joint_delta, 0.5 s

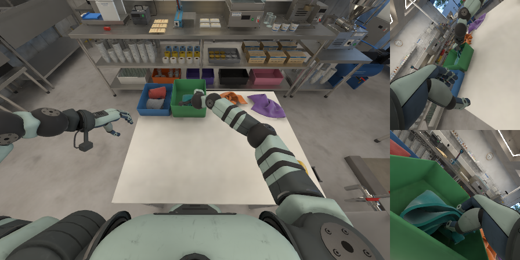R joints 70 8 109 61 30 56 -77, 699 -5 870, 32 6 -95, 94 -12 31, 6, tips 12 22 106, 19 41 105, 6 41 106, -11 39 102. L joints 121 90 83 132 61 -8 -76, 410 274 1002, 13 -10 -99, -80 58 -17, 50, tips 12 -8 105, 17 -71 105, 3 -70 105, -11 -71 102. Torso joints 692. Base. Head 0 56. Camera 125 2 1413, 56 0 -83, 0 -100 0

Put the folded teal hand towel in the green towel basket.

R528428561331601427441494t504532488i497485493m497492495r501496498 L500500500500500500500501t500500500i500500500m500500500r500500500 B500500500
